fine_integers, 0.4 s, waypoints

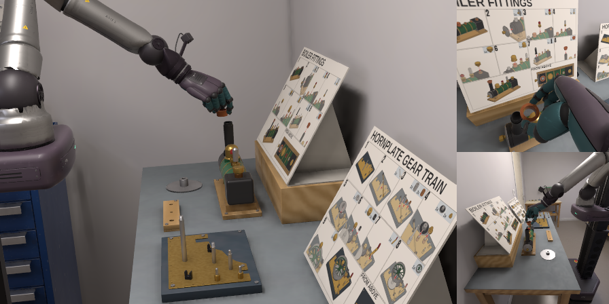R 515 284 224, 32 39 -86, 78 -63 0, 18, tips 15 24 124, 15 69 125, 7 45 62, -10 43 56, -22 42 51. Base. Camera 416 -1392 584, 6 96 -27, 99 -8 -6
51520,28391,22412,-25543,-12209,-6999,1768,1516,2427,12401,1547,6902,12521,655,4488,6241,-1007,4311,5572,-2183,4183,5128,0,0,0

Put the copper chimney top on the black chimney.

51761,27814,21314,-25305,-12593,-6910,235,1600,4026,12001,1694,5225,12028,657,4490,6232,-1038,4259,5586,-2119,4104,5153,0,-10,-1
